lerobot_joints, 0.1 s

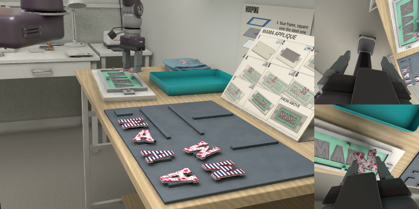R joints 15 64 -12 110 -1 18 14, 449 -293 90, -1 0 -100, -45 -89 1, 55. L joints -27 6 14 114 0 46 27, 348 41 328, 0 0 -100, 0 -100 0, 94. Torso joints 838. Base. Camera -786 -782 386, 91 28 -32, 31 -95 3
{"right_j1.pos": 14.7, "right_j2.pos": 63.8, "right_j3.pos": -11.7, "right_j4.pos": 110.4, "right_j5.pos": -1.3, "right_j6.pos": 18.1, "right_j7.pos": 13.5, "right_grip.pos": 58, "left_j1.pos": -27.3, "left_j2.pos": 5.8, "left_j3.pos": 14.5, "left_j4.pos": 113.9, "left_j5.pos": -0.1, "left_j6.pos": 45.8, "left_j7.pos": 27.4, "left_grip.pos": 100, "t1.pos": 838.2, "forward.pos": 0.0, "left.pos": 0.0, "turn_left.pos": 0.0}

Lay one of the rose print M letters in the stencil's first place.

{"right_j1.pos": 9.2, "right_j2.pos": 67.0, "right_j3.pos": -13.0, "right_j4.pos": 103.0, "right_j5.pos": -0.3, "right_j6.pos": 23.2, "right_j7.pos": 27.5, "right_grip.pos": 57, "left_j1.pos": -27.2, "left_j2.pos": 5.8, "left_j3.pos": 14.5, "left_j4.pos": 113.9, "left_j5.pos": -0.1, "left_j6.pos": 45.8, "left_j7.pos": 27.3, "left_grip.pos": 100, "t1.pos": 838.2, "forward.pos": 0.0, "left.pos": 0.0, "turn_left.pos": 0.0}
